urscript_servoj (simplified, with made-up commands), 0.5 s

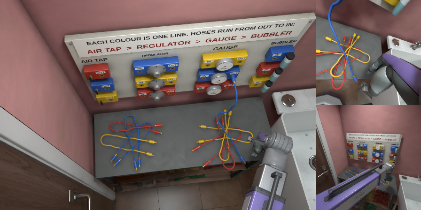R joints 38 89 62 2 -75 1, 510 -332 127, -28 28 -92, 72 -57 -39, 9, tips 15 28 122, 15 67 123, 6 36 87, -9 31 79, -18 32 70. Torso joints 687. Base. Camera 327 128 1277, 38 -9 -92, -24 -97 0
servoj([0.6685, 1.5488, 0.062, 0.0392, -1.3042, 0.0129])
rq_move(230)
set_thumb([0.015, 0.028, 0.122])
set_index([0.015, 0.067, 0.123])
set_middle([0.006, 0.036, 0.087])
set_ring([-0.009, 0.031, 0.079])
set_little([-0.018, 0.032, 0.070])
set_torso([0.687])
set_base([0.000, 0.000, 0.0000])

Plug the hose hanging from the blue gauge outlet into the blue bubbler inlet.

servoj([0.6423, 1.4476, 0.061, -0.0018, -1.2170, 0.0589])
set_middle([0.006, 0.036, 0.088])
set_ring([-0.009, 0.032, 0.078])
set_little([-0.018, 0.032, 0.071])
set_base([0.000, 0.000, -0.0002])
